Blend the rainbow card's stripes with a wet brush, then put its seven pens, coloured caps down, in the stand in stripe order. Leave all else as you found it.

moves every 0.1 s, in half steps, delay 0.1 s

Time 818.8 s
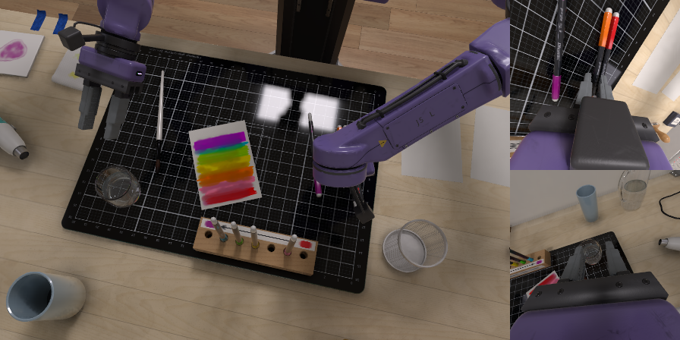C571 R428644315471553420406500535039e416570425 L542682314527593525594469514015e593603344

L491502499495500530500
L496504500494500542500
L498506499494500542500e585528512
L500504500495500533500
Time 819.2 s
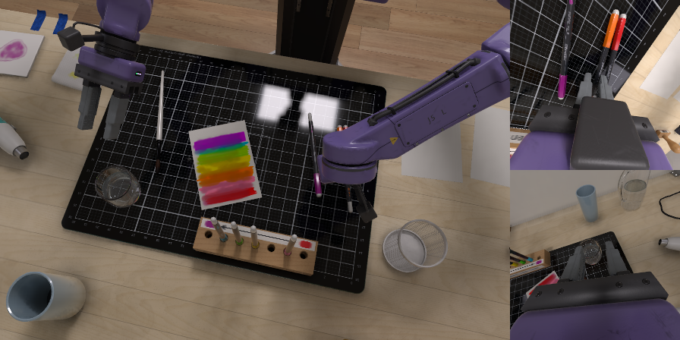C571 R428644315471553420406500535039e416570425 L540682314510597522598487514015e604606345

L500502500498500522500
hold
hold
L500500500
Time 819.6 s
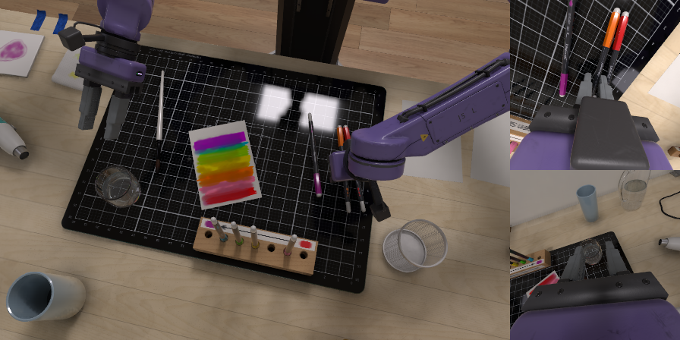C571 R428644315471553420406500535039e416570425 L540683314497598520599500514015e610608346

L500500500500498500484
hold
hold
hold
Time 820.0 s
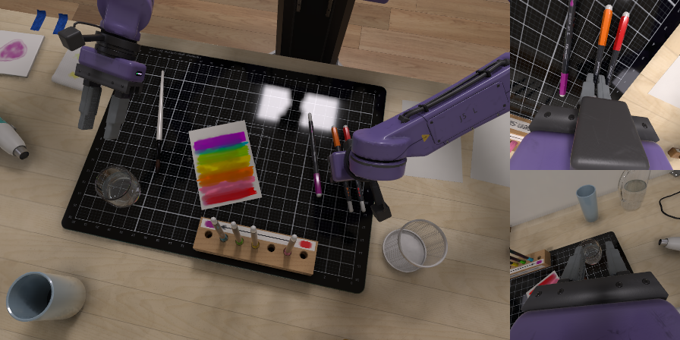C571 R428644315471553420406500535039e416570425 L540683314497598521599500515008e610608346

hold
hold
L500480500
L500458500497502501500
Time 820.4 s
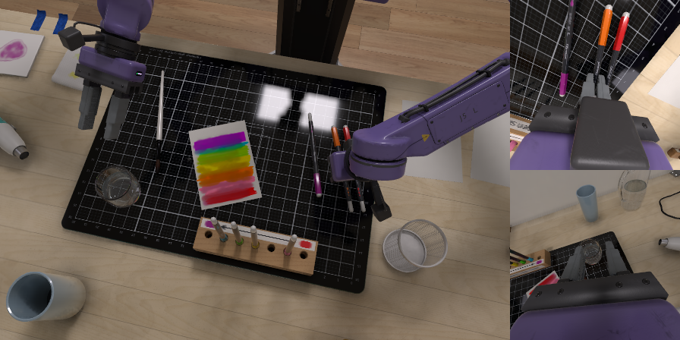C571 R428644315471553420406500535039e416570425 L540683314497598521599500515008e610608346

L500440500484504502500
L498438499471506500500
L497436498461506501500
L494436494457506501500
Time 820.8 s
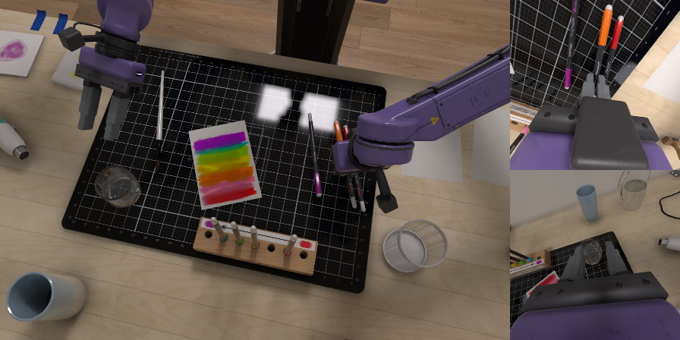C571 R428644315471553420406500535039e416570425 L540673313497600509599502513008e614601350

L489438491457508501500
L483440486457508501500e514474516
L476444482457508501500
L470446476456506502500
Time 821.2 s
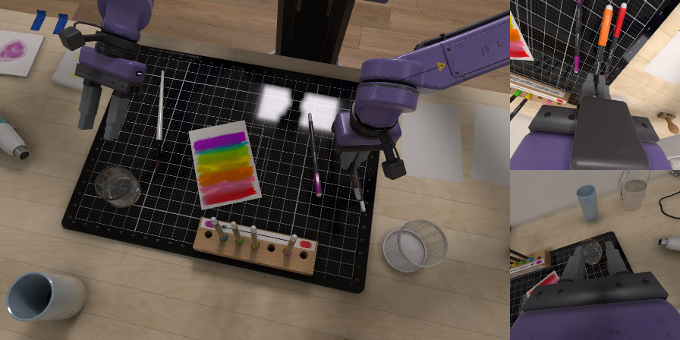C571 R428644315471553420406500535039e416570425 L538662312497598483600505507008e616595353

L464452472454506501500
L460458469454508501500
L454466468454508501500
L453468465456508502500e473490494
